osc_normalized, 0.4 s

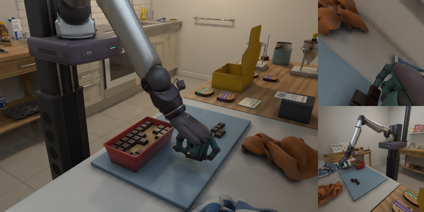R 629 -109 43, 1 0 -100, 99 11 1, 26, tips 16 18 107, 16 75 107, 6 44 63, -10 41 57, -22 41 52. Base. Camera 869 -644 450, -51 76 -40, 83 56 1

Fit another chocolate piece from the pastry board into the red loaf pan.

[-0.017, -0.013, 0.051, 0.011, 0.009, -0.097, 0.77, 0.000, 0.000, 0.000, 0.000, 0.000, 0.000, 0.000, 0.000, 0.000, 0.000, 0.000, 0.000, 0.000, 0.000, 0.000, 0.000, 0.000, 0.000]
